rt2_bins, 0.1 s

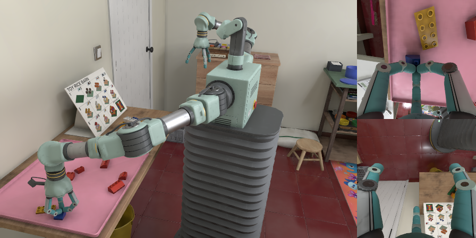R 327 -427 332, 0 0 -100, 35 94 0, 142, tips 0 -82 147, 71 41 147, -71 41 147. L 435 640 24, 0 1 -100, 77 -64 0, 4, tips 0 9 132, 9 -6 132, -9 -5 132. Base. Camera -251 1230 777, 36 -83 -42, -91 -41 3

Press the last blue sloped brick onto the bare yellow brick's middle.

0 128 128 128 128 128 128 0 128 128 128 128 128 128 128 128 128 129 127 131 128 128 128 255 128 128 127 128 128 127 129 129 127 128 128 128
